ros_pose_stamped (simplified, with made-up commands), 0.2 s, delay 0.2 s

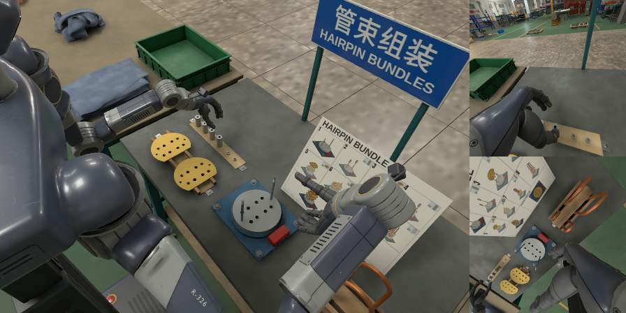R 450 -319 341, 1 92 -38, 7 -38 -92, 96, tips 15 -12 123, 21 106 124, 4 106 125, -13 107 122, -28 104 102. L 569 187 146, 24 -39 -89, -84 -54 1, 46, tips 15 -17 124, 24 -77 125, 6 -78 125, -10 -40 67, -21 -39 60. Base. Camera 71 -527 942, 42 50 -76, 77 -63 1
right_pose: {position: {x: 0.4503, y: -0.3188, z: 0.3407}, orientation: {x: -0.831, y: -0.025, z: -0.023, w: 0.555}}
right_gripper: {position: 0.0960}
right_thumb: {thumb_x: 0.0149, thumb_y: -0.0120, thumb_z: 0.1231}
right_index: {index_x: 0.0211, index_y: 0.1056, index_z: 0.1242}
right_middle: {middle_x: 0.0039, middle_y: 0.1063, middle_z: 0.1253}
right_ring: {ring_x: -0.0125, ring_y: 0.1067, ring_z: 0.1216}
right_little: {little_x: -0.0282, little_y: 0.1044, little_z: 0.1022}
left_pose: {position: {x: 0.5695, y: 0.1867, z: 0.1456}, orientation: {x: 0.852, y: -0.468, z: 0.205, w: 0.117}}
left_gripper: {position: 0.0458}
left_thumb: {thumb_x: 0.0150, thumb_y: -0.0166, thumb_z: 0.1240}
left_index: {index_x: 0.0236, index_y: -0.0771, index_z: 0.1252}
left_middle: {middle_x: 0.0065, middle_y: -0.0776, middle_z: 0.1252}
left_ring: {ring_x: -0.0099, ring_y: -0.0399, ring_z: 0.0665}
left_little: {little_x: -0.0214, little_y: -0.0386, little_z: 0.0595}
base: {forward: 0.0000, left: 0.0000, turn_left: 0.000}

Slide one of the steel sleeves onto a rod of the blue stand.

right_pose: {position: {x: 0.4491, y: -0.3143, z: 0.3057}, orientation: {x: -0.809, y: 0.023, z: 0.025, w: 0.587}}
left_pose: {position: {x: 0.5710, y: 0.1794, z: 0.0937}, orientation: {x: 0.863, y: -0.455, z: 0.192, w: 0.102}}
left_thumb: {thumb_x: 0.0152, thumb_y: -0.0165, thumb_z: 0.1240}
left_index: {index_x: 0.0236, index_y: -0.0770, index_z: 0.1249}
left_middle: {middle_x: 0.0064, middle_y: -0.0772, middle_z: 0.1259}
left_ring: {ring_x: -0.0100, ring_y: -0.0400, ring_z: 0.0667}
left_little: {little_x: -0.0211, little_y: -0.0385, little_z: 0.0595}
base: {forward: 0.0001, left: 0.0000, turn_left: 0.000}
